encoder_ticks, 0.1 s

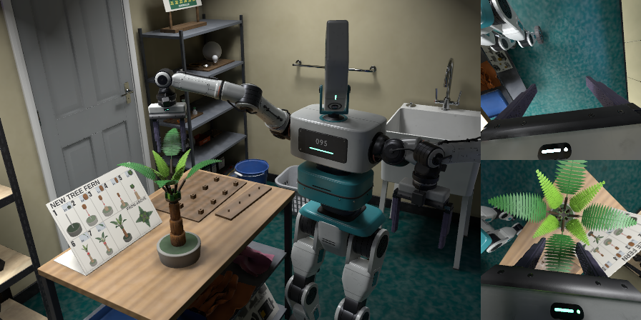R joints 128 -9 101 63 -122 -104 87, 490 -426 422, 4 4 -100, 64 -77 0, 78. L joints 26 105 -8 119 111 -99 26, 309 429 288, 0 0 -100, 0 100 0, 128. Torso joints 389. Base. Camera 1494 807 1069, -68 -61 -41, -65 76 -4
3502,1943,3194,2766,663,869,3032,78,2338,3242,1958,3397,3309,921,2343,128,389,0,0,2048

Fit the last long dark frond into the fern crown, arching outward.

3477,1918,3201,2831,676,913,3003,68,2341,3242,1954,3398,3308,923,2343,128,390,0,0,2048
